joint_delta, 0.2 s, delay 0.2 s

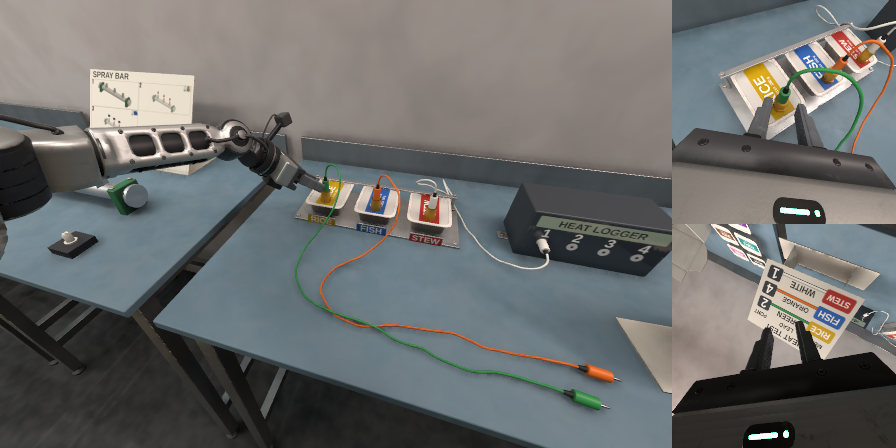R joints -54 35 136 135 -77 94 144, 123 -503 342, 81 -40 -42, 3 75 -66, 32. L joints 93 50 -104 74 -57 33 -36, 643 236 105, 57 -52 -63, -67 -74 -1, 32. Torso joints 413. Base. Head 17 38. Camera 123 25 419, 75 23 -61, 29 -96 0

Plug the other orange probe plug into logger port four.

L567558463645438535578500 B500500500
